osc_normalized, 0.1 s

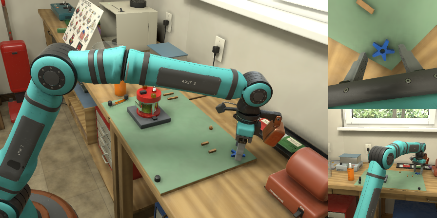R 624 -585 37, 0 0 -100, 88 48 0, 64. Camera -95 -883 621, 64 57 -52, 69 -72 6

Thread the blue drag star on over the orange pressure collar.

[-0.001, 0.000, -0.004, 0.000, 0.000, 0.000, -0.17]
